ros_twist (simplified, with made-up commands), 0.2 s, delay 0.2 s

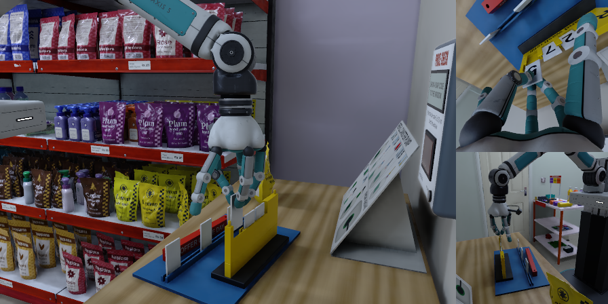R 735 -22 161, 3 -8 -100, 96 -28 5, 2, tips 0 -7 147, 99 -32 141, 7 8 148, -6 7 149, -90 -29 145. Base. Camera 844 -617 380, -20 96 -22, 98 21 0

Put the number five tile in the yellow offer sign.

twist: {linear: {x: 0.002, y: -0.002, z: -0.031}, angular: {x: 0.00, y: 0.00, z: 0.00}}
gripper: {position: 0.000}
thumb: {thumb_x: 0.000, thumb_y: 0.000, thumb_z: 0.000}
index: {index_x: 0.000, index_y: 0.000, index_z: 0.000}
middle: {middle_x: 0.000, middle_y: 0.000, middle_z: 0.000}
ring: {ring_x: 0.000, ring_y: 0.000, ring_z: 0.000}
little: {little_x: 0.000, little_y: 0.000, little_z: 0.000}
cmd_vel: {linear: {x: 0.000, y: 0.000}, angular: {z: 0.00}}
